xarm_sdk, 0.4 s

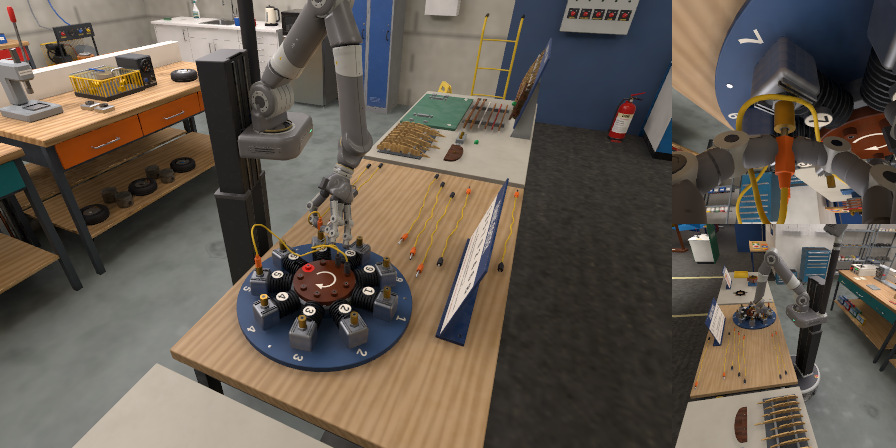R 287 -316 957, -31 -46 -83, 79 -61 4, 8, tips 0 -16 157, 30 96 176, 0 15 160, -30 95 176. Base. Camera 525 -1292 1644, -16 82 -56, 98 18 0
arm.set_servo_cartesian([287.4, -316.4, 957.2, 176.9, 33.8, 50.5])
arm.set_gripper_position(42)
arm.move_thumb(0.0, -16.1, 156.6)
arm.move_index(30.3, 95.9, 176.0)
arm.move_middle(0.0, 14.8, 159.9)
arm.move_ring(-30.3, 95.4, 176.0)
base.move(0.0, 0.0, 0.0)

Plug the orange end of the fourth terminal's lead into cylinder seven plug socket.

arm.set_servo_cartesian([287.3, -316.9, 942.8, 177.0, 33.9, 50.7])
arm.set_gripper_position(0)
arm.move_thumb(0.0, 6.9, 141.8)
arm.move_index(30.3, 96.3, 175.8)
arm.move_middle(0.0, -22.8, 130.9)
arm.move_ring(-30.3, 95.5, 175.9)
